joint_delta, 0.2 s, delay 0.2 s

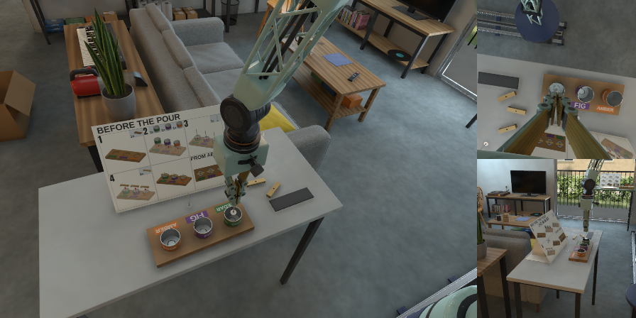R joints -28 41 119 0 21 27, 614 317 150, 0 0 -100, -3 100 0, 2. Torso joints 260. Base. Camera 172 569 872, 59 -33 -73, -41 -91 8

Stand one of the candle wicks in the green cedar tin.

R500530500500470499498 B500500500
